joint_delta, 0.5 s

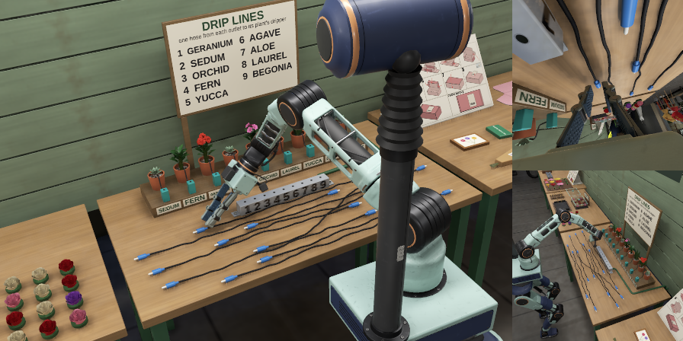R joints -20 58 -16 80 72 63 52, 596 298 42, -4 71 -71, -100 -5 0, 24. Torso joints 330. Base. Camera -688 583 984, 81 -28 -52, -37 -93 -8

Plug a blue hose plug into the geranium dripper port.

R491523513488512477497498 B500500500
